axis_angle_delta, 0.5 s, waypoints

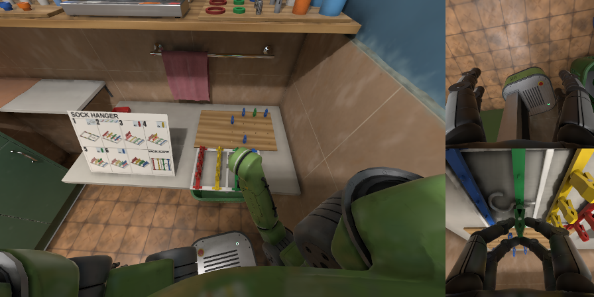R 419 -150 896, 51 -13 -85, 25 97 0, 11, tips 19 -13 146, 18 14 146, -18 4 143, -18 -6 143. L 83 440 684, 0 0 -100, 91 -42 0, 126, tips 18 74 147, 18 -74 147, -18 -74 147, -18 74 147. Base. Head -12 54. Camera 102 -14 1471, 57 -12 -81, -20 -98 0

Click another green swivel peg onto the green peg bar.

right position: 0.0 0.0 -0.8; rotation: 0.22 0.98 -0.03 0.3; gripper: 0.0; thumb: 0.0 2.2 -1.1; index: 0.0 -3.1 -1.7; middle: 0.0 -2.1 -1.3; ring: 0.0 2.1 -1.3
left position: 0.0 0.0 0.0
base: 0.0 0.0 0.0
